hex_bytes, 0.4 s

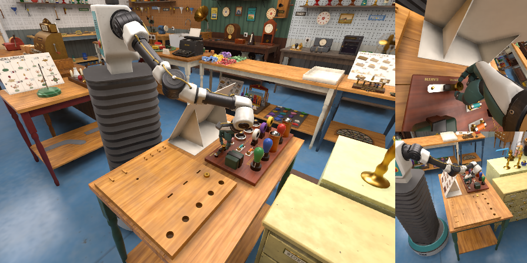R 142 566 818, 0 100 0, -36 0 93, 16, tips 13 26 124, 18 67 125, 7 45 70, -10 42 62, -22 41 56. Base. Camera 597, 1 51 86, 100 -1 0

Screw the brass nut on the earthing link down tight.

800800800800800800FFF7CF89C7F38387697E5800800800800800800800800800800800800
